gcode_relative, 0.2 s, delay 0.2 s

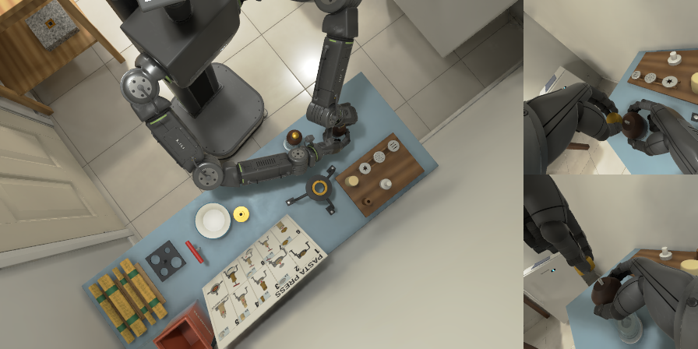R 560 139 130, -32 85 -42, 94 35 0, 46, tips 14 11 105, 20 69 105, 5 70 105, -8 34 52, -17 33 47. L 556 141 199, 0 0 -100, -56 -83 0, 15, tips 13 -25 104, 19 -52 105, 5 -54 105, -9 -36 47, -18 -35 43. Base. Camera 525 -231 1255, -5 7 -100, 75 66 0

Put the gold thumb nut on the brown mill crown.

T1 G91 G1 X0.0 Y0.0 Z0.0 A0.0 B0.0 C0.0 S31.5
T1 M100 (thumb) -1.8 -11.3 6.0
T1 M100 (index) 0.3 6.8 1.9
T1 M100 (middle) 0.5 6.3 2.9
T1 M100 (ring) 0.1 -0.1 -1.2
T2 G91 G1 X0.0 Y0.0 Z0.0 A0.0 B0.0 C0.0 S0.0
T2 M100 (thumb) -1.1 1.1 0.0
T2 M100 (index) 0.5 -1.2 0.1
